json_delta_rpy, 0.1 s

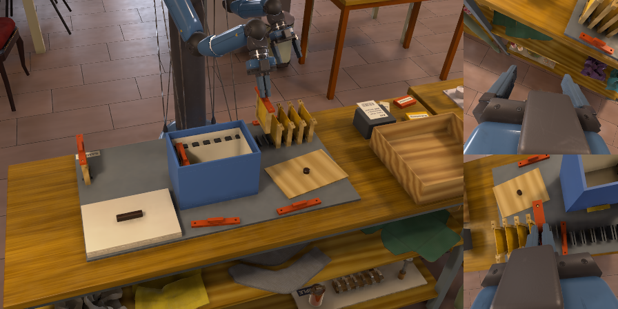R 665 -109 229, 56 -15 -81, -26 -97 0, 11. L 391 216 143, 64 0 -77, 0 -100 0, 94. Base. Camera 1831 -1006 1200, -64 42 -65, 53 85 2

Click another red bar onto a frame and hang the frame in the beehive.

{"right": {"position": {"x": 1.7, "y": -5.5, "z": 22.3}, "grip": 0.00}}
